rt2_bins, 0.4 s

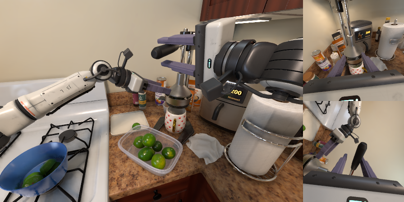R 531 -39 1333, 81 58 -2, -12 20 97, 52. L 658 -52 1172, 42 -82 -39, -89 -45 0, 64. Base. Head 0 29. Camera 158 1 1379, 88 0 -48, 0 -100 0

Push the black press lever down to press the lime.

0 127 128 132 132 130 127 167 128 128 128 128 128 128 127 128 128 128 128 128
